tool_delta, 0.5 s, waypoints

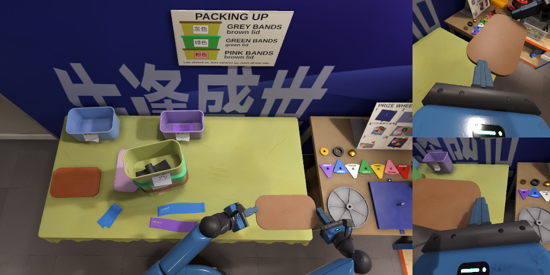R 454 1131 142, -25 56 79, 95 -1 31, 0. L 190 1133 149, 79 52 33, 38 0 -92, 0. Base. Camera 2247, 0 93 38, 100 0 0

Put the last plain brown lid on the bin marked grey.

R578398530508501496500 L490440393506501496500 B500500500
